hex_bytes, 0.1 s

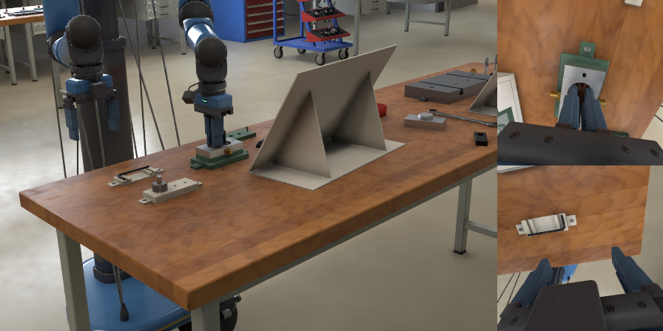R -367 440 1490, 0 100 0, -72 0 -69, 94. L -98 514 1614, 0 100 0, -68 0 74, 11. Base. Camera 571, -1 34 94, 100 3 0

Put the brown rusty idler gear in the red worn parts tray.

8008008008008008000008007FF7A9800800800FFF800800800
